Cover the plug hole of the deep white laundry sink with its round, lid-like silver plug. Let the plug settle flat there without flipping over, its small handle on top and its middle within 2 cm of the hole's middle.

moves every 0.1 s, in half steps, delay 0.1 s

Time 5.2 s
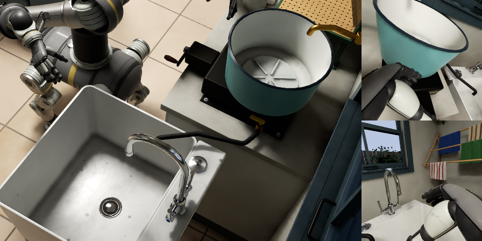C557 R437824507577559477495470405080t513490603i518589604m503590605r489590602l476588586e375860589 L567829591441550436419465547080t513510603i518411604m503411605r489410602l476412586e577857685

hold
Rm500499500
Ri498500500m500484499r500491501l500498501
Ri496500500m500463488r500464495l502480506
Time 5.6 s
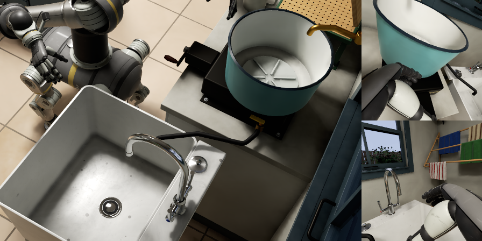C557 R437824507577559477495470405080t513490603i518589604m503589605r489590602l476588586e375860589 L567829591441550436419465547080t513510603i518411604m503411605r489410602l476412586e577857685

Ri496500500m501452468r502446473l505455497
Ri497500500m502463463r502455456l506448474
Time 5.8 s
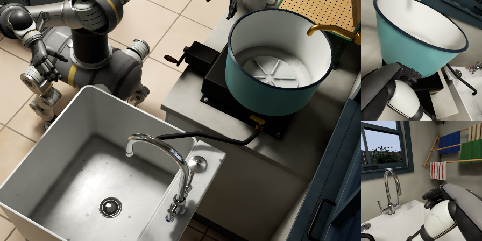C557 R437824507577559477495470405074t513490603i515589604m503563600r489567602l477577590e375860589 L567829591441550436419465547080t513510603i518411604m503411605r489410602l476412586e577857685

Rm502483472l504466460
Rr501496480l502488467
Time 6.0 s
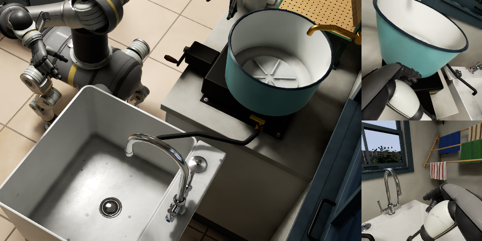C557 R437824507577559477495470405061t513490603i513589604m505538573r491534570l481536575e375860589 L567829591441550436419465547080t513510603i518411604m503411605r489410602l476412586e577857685

Rm500499494l500499487
Rm500500496r500501496l500500496
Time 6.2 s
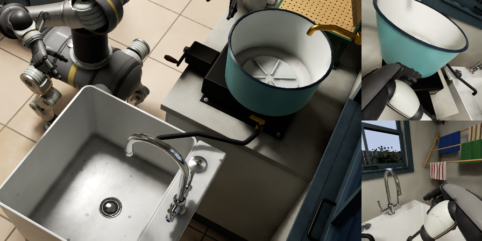C557 R437824507577559477495470405060t513489603i513589604m505537566r492533559l482532553e375860589 L567829591441550436419465547080t513510603i518411604m503411605r489410602l476412586e577857685

Rr500501496l500501498
R503500494l500501498
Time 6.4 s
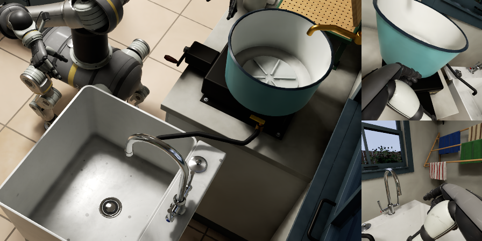C557 R437824507577559477495470405061t513489603i513589604m505537563r492533558l482532552e375860589 L567829591441550436419465547080t513510603i518411604m503411605r489410602l476412586e577857685

R507502487498498498500r500500499
R512504479494496499500
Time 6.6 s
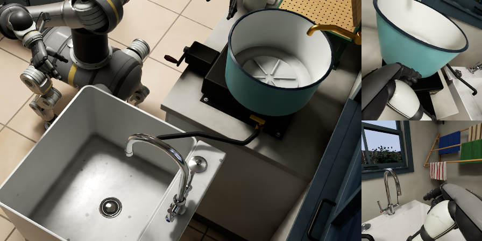C557 R437824507577559477495470405061t513489603i513589604m505537563r492534556l482533550e375859589 L567829591441550436419465547080t513510603i518411604m503411605r489410602l476412586e577857685

R517506468492496499500
R523506462492494497500
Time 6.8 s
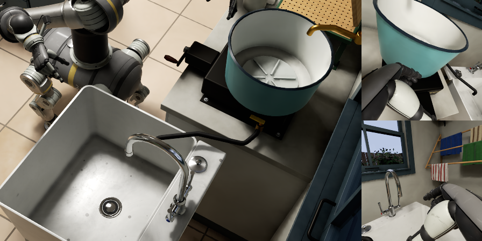C557 R439824504578558477497467406061t513489603i513589604m505537563r492534556l482533550e375860587 L567829591441550436419465547080t513510603i518411604m503411605r489410602l476412586e577857685

R530508455490492497500
R540510448488492497500e507518441
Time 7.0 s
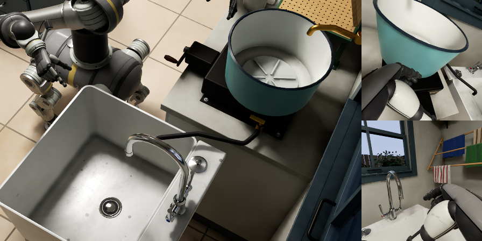C557 R441825500579557477499465406061t513489603i513589604m505537563r492534556l482533550e375861582 L567829591441550436419465547080t513510603i518411604m503411605r489410602l476412586e577857685

R549510445486492499500e510516433
R561512442484490499500
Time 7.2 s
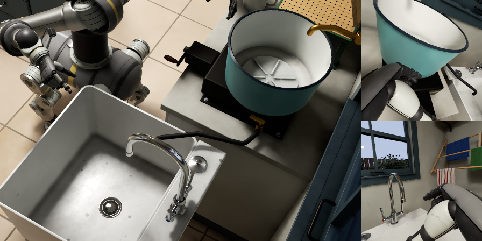C557 R446826493581554477502459409061t513489603i513589604m505537563r492534556l482533550e376863576 L567829591442550436419465547080t513510603i518411604m503411605r489410602l476412586e577857685

R573512441482488500500
R583512445478486502500
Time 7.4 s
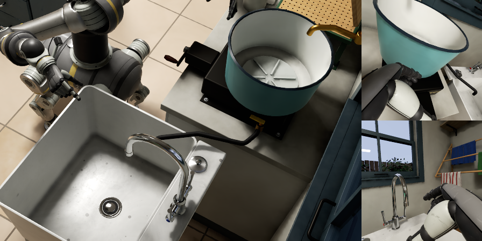C557 R454827487582553477506453412061t513489603i513589604m505537563r492534556l482533550e377864568 L567829591441550436419465547080t513510603i518411604m503411605r489410602l476412586e577858685

R596512449474484506500e528508411
R609512456468482507500
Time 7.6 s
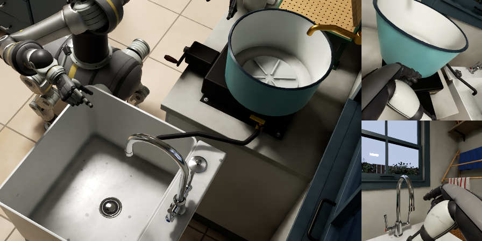C557 R463829481582552478512446417061t513489603i513589604m505537563r492534556l482533550e379864559 L567829591442550436419465547080t513510603i518411604m503411605r489410602l476412586e577858685

R617510466463482509500
R620508477461480509500e547496414
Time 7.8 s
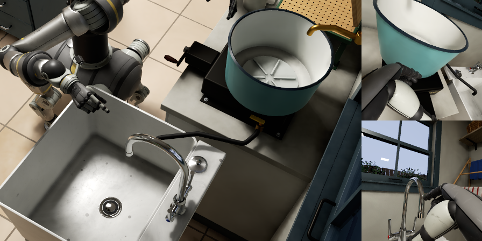C557 R476830476583552477519436425061t513489603i513589604m505537563r492534556l482533550e383865549 L567829591442550436419465547080t513510603i518411604m503411605r489410602l476412586e577857685

R624504489460478505500e551498417
R622502497462478503500e555494421
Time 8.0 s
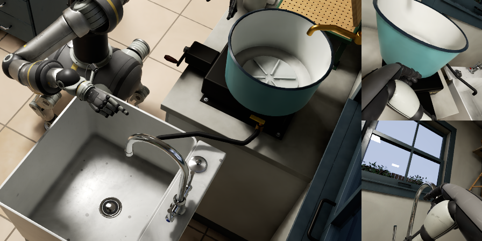C557 R490830474583551476527427438061t513489603i513589604m505537563r492534556l482533550e388864539 L567829591442550436419465547080t513510603i518411604m503411605r489410602l476412586e577857685

R623502507462478503500e556484425
R620500516460476503500e556476429
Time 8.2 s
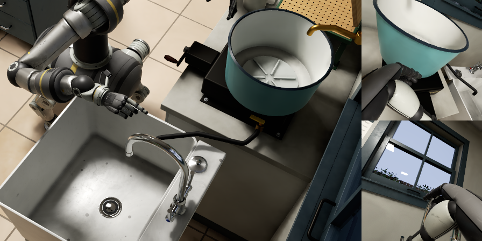C557 R503831474584548476533419451061t513489603i513589604m505537563r492534556l482533550e394863530 L567829591442550436419465547080t513510603i518411604m503411605r489410602l476412586e577858685

R613502524458476506500
R607508531455476508500
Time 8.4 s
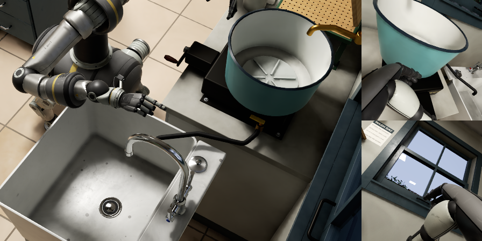C557 R513831476585546476537414464061t513489603i513589604m505537563r492534556l482533550e401861522 L567829591442550436419465547080t513510603i518411604m503411605r489410602l476412586e577857685

R597510536453476508500
R584512539451478508500
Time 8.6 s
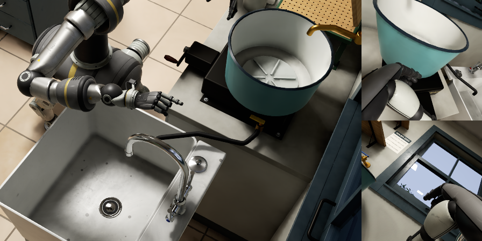C557 R528832480586545476543411488061t513489603i513589604m505537563r492534556l482533550e407856515 L567829591442550436419465547080t513510603i518411604m503411605r489410602l476412586e577858685

R571518536449478510500
R559526531449478512500
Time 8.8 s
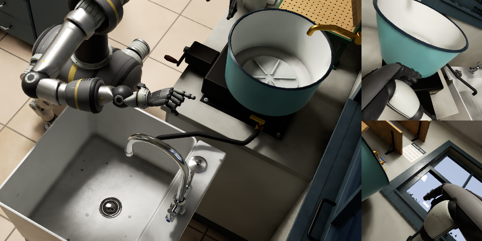C557 R537833484587543475546412509061t513489603i513589604m505537563r492534556l482533550e412850510 L567829591442550436419465547080t513510603i518411604m503411605r489410602l476412586e577857685

R545530528451478514500
R530530521451480514500
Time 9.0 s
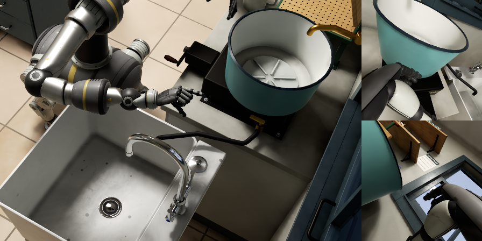C557 R543836488587542474549418530061t513489603i513589604m505537563r492534556l482533550e416843506 L567829591442550436419465547080t513510603i518411604m503411605r489410602l476412586e577858685

R519534512453480516500e523438488
R506534503455480516500e519438492 Le500500502
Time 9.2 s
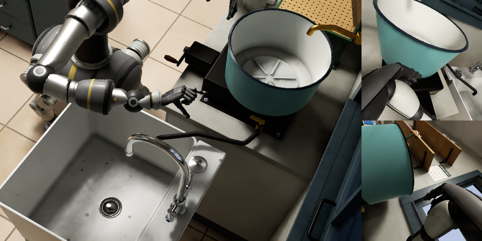C557 R546839490587542472550428548061t513489603i513589604m505537563r492534556l482533550e419835504 L567829591441550436419465547080t513510603i518411604m503411605r489410602l476412586e577857685

R494532499457482516500e512436499
R483528487455484518500e508434505
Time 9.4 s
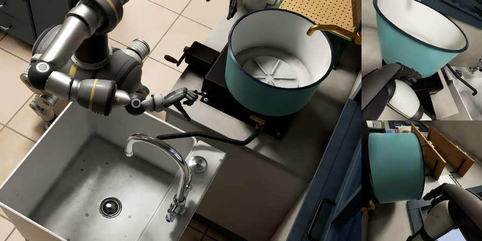C557 R546843490586542472550439562061t513489603i513589604m505537563r492534556l482533550e422829503 L567829591441550436419465547080t513510603i518411604m503411605r489410602l476412586e577857685

R475528484461486517500e505438508
R470526481467488517500
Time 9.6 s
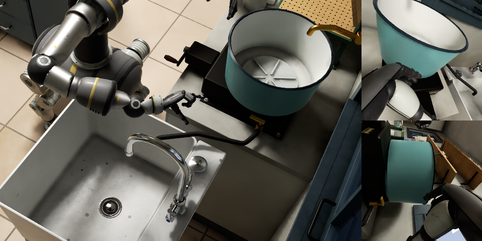C557 R544845489585543470549451572061t513489603i513589604m505537563r492534556l482533550e422822503 L567829591442550436419465547080t513510603i518411604m503411605r489410602l476412586e576857686

R470522479471490517500
R466516479475492514500
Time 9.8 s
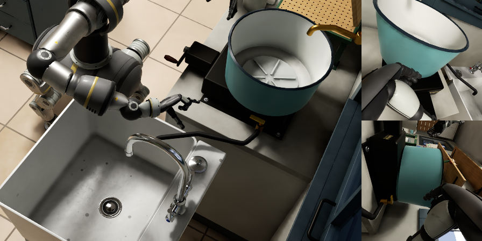C557 R541848487584544469549464579061t513489603i513589604m505537563r492534556l482533550e423816504 L567830591441550436419465547080t513510603i518411604m503411605r489410602l476412586e577857685

R466512479479492512500
R470512481483494512500
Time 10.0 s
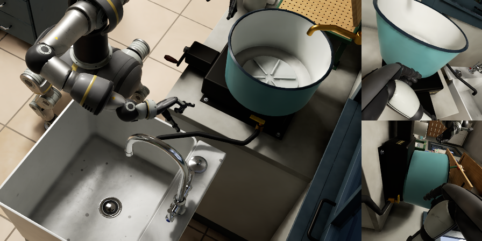C557 R537850484583545467548474584061t513489603i513589604m505537563r492534556l482533550e422811505 L567829591441550436419465547080t513510603i518411604m503411605r489410602l476412586e577857685

R477510484487496511500
R481504490489496507500
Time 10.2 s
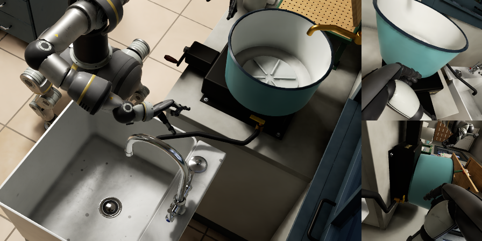C557 R533852481581547466546484587061t513489603i513589604m505537563r492534556l482533550e422808507 L567829591441550436419465547080t513510603i518411604m503411605r489410602l476412586e577857685

R485502493492498505500
hold
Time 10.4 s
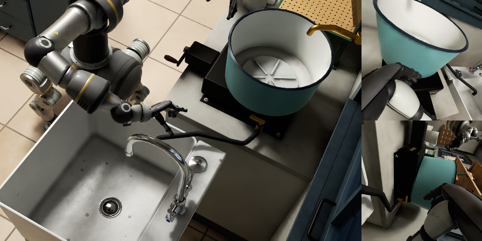C557 R531852480581547465545488588061t513489603i513589604m505537563r492534556l482533550e422806507 L567829591441550436419465547080t513510603i518411604m503411605r489410602l476412586e577857685

hold
R500500500
hold
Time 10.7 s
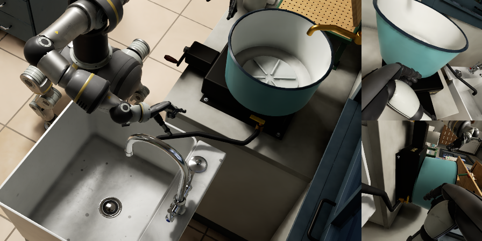C557 R531852480580548465545489588061t513489603i513589604m505537563r492534556l482533550e422805508 L567829591441550436419465547080t513510603i518411604m503411605r489410602l476412586e577857685

hold
R511510493501502506500t500503501i500497501
R523522484503506514500t500506501i500494501
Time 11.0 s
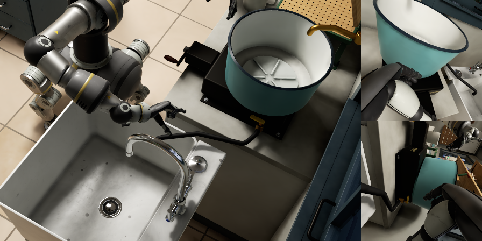C557 R531853480580548464546489588061t513489603i513589604m505537563r492534556l482533550e422805508 L567829591442550436419465547080t513510603i518411604m503411605r489410602l476412586e577857685

R534534475504510520500t500509501i500491501
R540538472504512522500t500511500i500490500
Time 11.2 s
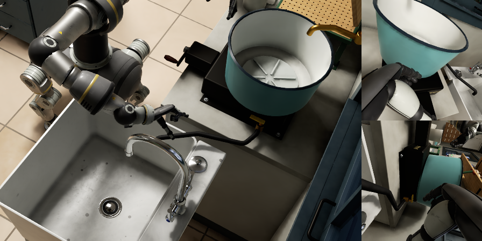C557 R534856478576554463549491587054t513493604i513584605m505537563r492534556l482533550e426804507 L567829591442550436419465547080t513510603i518411604m503411605r489410602l476412586e577857685

R542540472504512524500t500511500i500494500
R542540472504512524500t500504500i500494500
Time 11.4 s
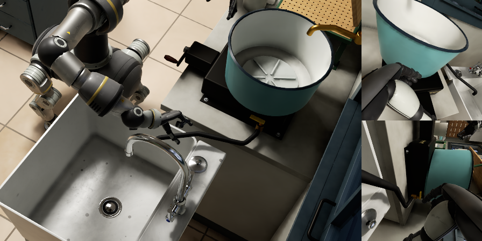C557 R538861474569561461553494584044t513500604i513578605m505537563r492534556l482533550e433802505 L567829591442550436419465547080t513510603i518411604m503411605r489410602l476412586e577857685

R536536477504510520500t500504500i500495500
R528528481503508516500t500508500i500492500m500500499r500500499l501500499
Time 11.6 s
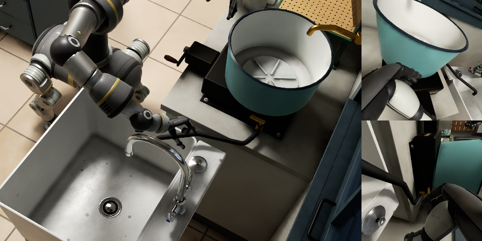C557 R543865471562567459557498582040t513504604i513575605m505537563r492534556l482533550e442799504 L567829591442550436419465547080t513510603i518411604m503411605r489410602l476412586e577857685

R515514489t500501500i500498500r500500499
R504502496500502502500t500502500i500497500
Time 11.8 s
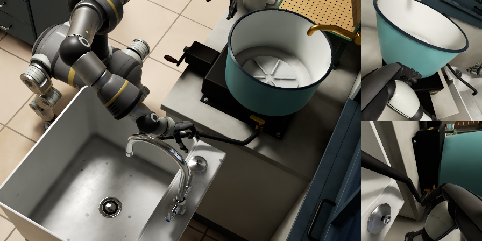C557 R545868470558570458559500581036t513506604i513572605m505537563r492534556l482533550e449798504 L567829591442550436419465547080t513510603i518411604m503411605r489410602l476412586e577857685

R498500500t500498500i500502500r500500501
Rm500500501r500500501l500500501
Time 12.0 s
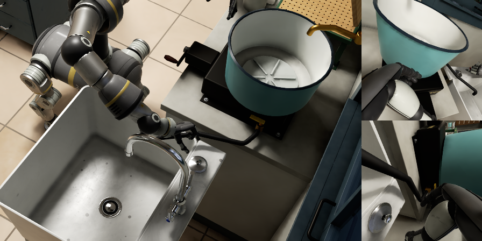C557 R545868469557571458560500580034t513507605i513570605m505537562r492534555l483533549e451798504 L567829591442550436419465547080t513510603i518411604m503411605r489410602l476412586e577857685

hold
R500500500
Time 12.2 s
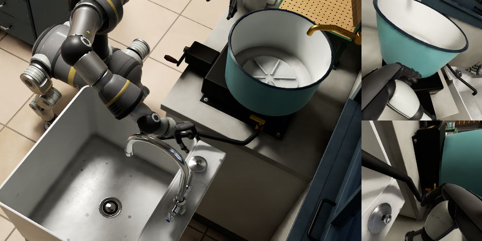C557 R545868470557571458560500580035t513507605i513572605m505537562r492534556l482533550e451798504 L567829591442550436419465547080t513510603i518411604m503411605r489410602l476412586e577857685

R506508495t500503500i500496500
R515526489t500505500i500494500
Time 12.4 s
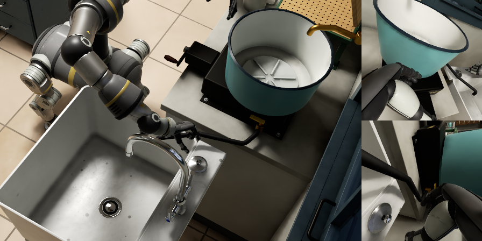C557 R545868469557571458560500580035t513506605i513572605m505537563r492534556l482533550e451798504 L567829591441550436419465547080t513510603i518411604m503411605r489410602l476412586e577857685

R522548480
R526566478t500504500i500496500
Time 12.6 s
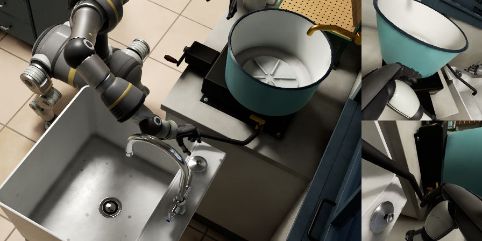C557 R547872468557571458560500580030t513509605i513568605m505537563r492534556l482533550e453800503 L567829591442550436419465547080t513510603i518411604m503411605r489410602l476412586e577857685

R522566480t499500500i499500500
R515552487t500508499i500491499m500500499r500500499l500500499
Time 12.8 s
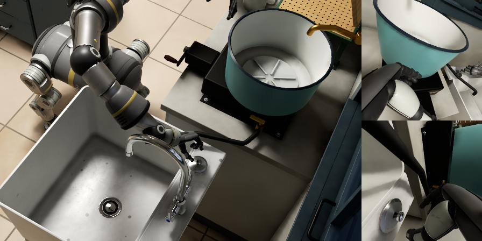C557 R550880465557571458560500580027t513511605i513566605m505537563r492534556l482533550e457805501 L567829591442550436419465547080t513510603i518411604m503411605r489410602l476412586e577857685

R509534493t499500500i500499500
R504522498t500503500i500497500
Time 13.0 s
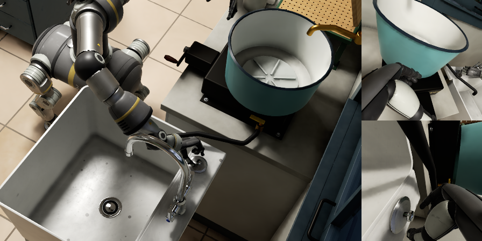C557 R551884464557571458560500580026t513512604i513565605m505537563r492534556l482533550e460810500 L567829591442550436419465547080t513510603i518411604m503411605r489410602l476412586e577857685

R502512498t500499500i500503500
Ri500502500m500500501l500500501
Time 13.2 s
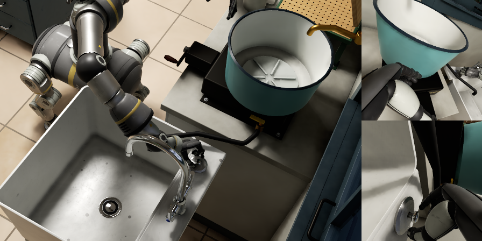C557 R552887464557571458560500580023t512514604i513563605m505537562r492534555l482533550e461812499 L567829591442550436419465547080t513510603i518411604m503411605r489410602l476412586e577857685

hold
hold
hold
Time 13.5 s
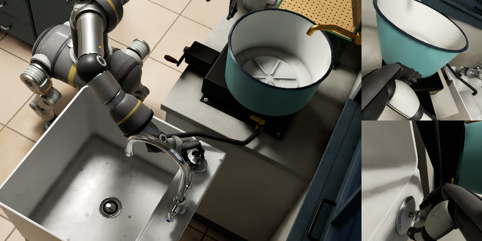C557 R552887464557571458560500580024t513514604i513564605m505537563r492534555l482533550e461813499 L567829591441550436419465547080t513510603i518411604m503411605r489410602l476412586e577857685

Rt500503500i500497500
Rt500507500i500494500
Rt500510500i500491500
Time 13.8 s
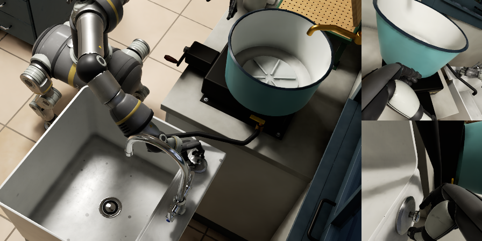C557 R552887464557571458560500580023t513514604i513564605m505537563r492534555l482533550e461812499 L567829591441550436419465547080t513510603i518411604m503411605r489410602l476412586e577857685

Rt500511500i500489500
Rt500501500i500497500
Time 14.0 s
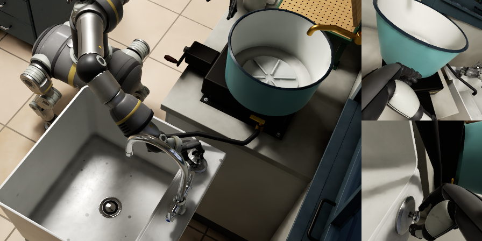C557 R552887464557571458560500580013t513521604i513558605m505537563r492534555l482533550e461812499 L567829591441550436419465547080t513510603i518411604m503411605r489410602l476412586e577857685

Rt501506499i501494499m500500499l500500499
Rt501511496i502489496m500500497r500500498l501500498
Rt501517495i502484495
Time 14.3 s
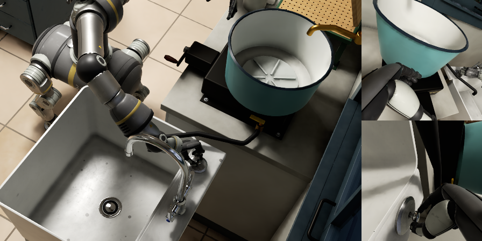C557 R552887464557571458560500580010t513523604i513555605m505537563r492534555l482533550e461812499 L567829591441550436419465547080t513510603i518411604m503411605r489410602l476412586e577857685

R500498500t501515495m500500497r500500497l501500498
R500490500t501515495i502485494m500500497l501500498
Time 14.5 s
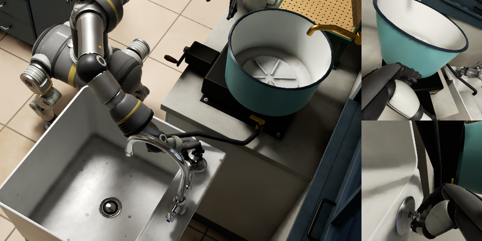C557 R552887464557571458560500580007t513526604i513553605m505537560r492534554l482533549e461812499 L567829591441550436419465547080t513510603i518411604m503411605r489410602l476412586e577857685

R500476500t502516495i503484494r500500498
R500456500m500500497r500500498l500500498
